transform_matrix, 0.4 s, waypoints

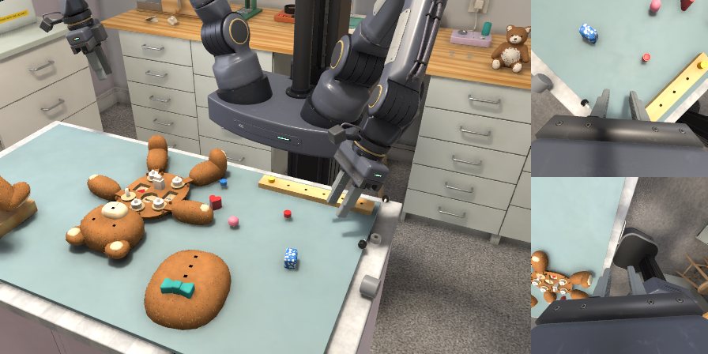R 381 -356 185, -12 23 -97, -87 -50 0, 28. L 432 327 68, 29 -26 -92, -66 -75 1, 35. Base. Camera 1127 583 625, -71 -43 -56, -52 85 0
right matrix: 0.483 -0.867 -0.125 0.381 -0.837 -0.499 0.226 -0.356 -0.258 -0.005 -0.966 0.185; gripper: 0.028
left matrix: 0.695 -0.658 0.291 0.432 -0.603 -0.753 -0.262 0.327 0.392 0.006 -0.920 0.068; gripper: 0.035
base: 0.000 0.000 0.000

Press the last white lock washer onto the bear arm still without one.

right matrix: 0.483 -0.867 -0.125 0.381 -0.837 -0.499 0.225 -0.356 -0.257 -0.004 -0.966 0.185
left matrix: 0.549 -0.773 0.318 0.415 -0.672 -0.635 -0.382 0.406 0.497 -0.004 -0.868 0.045
